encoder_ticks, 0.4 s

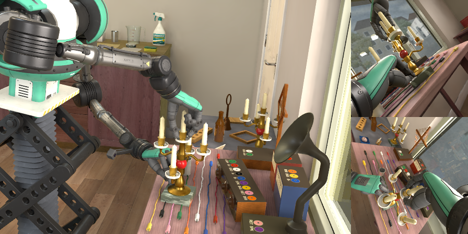R joints 107 57 -111 118 74 -42 24, 478 -113 272, 0 -1 -100, 73 68 -1, 26, tips 14 26 124, 24 67 126, 6 67 125, -10 41 63, -21 39 58. L joints 2 13 -42 92 53 11 -46, 451 -79 103, 63 -44 -64, -53 36 -77, 0, tips 14 -45 122, 23 -47 125, 5 -50 125, -10 -43 56, -22 -41 51. Torso joints 246. Base. Camera 657 -1238 703, -17 93 -32, 98 20 6
3267,2702,783,3389,2887,1571,2327,26,14,26,124,24,67,126,6,67,125,-10,41,63,-21,39,58,2074,2193,1570,3094,2652,2168,1527,0,14,-45,122,23,-47,125,5,-50,125,-10,-43,56,-22,-41,51,246,0,0,2048

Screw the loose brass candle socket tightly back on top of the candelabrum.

3159,2665,912,3216,3321,1472,1571,26,14,26,124,24,67,126,6,67,125,-10,41,66,-21,39,60,2073,2192,1572,3095,2653,2166,1526,0,17,-55,119,23,-44,123,5,-45,122,-10,-43,56,-22,-42,51,246,0,0,2048
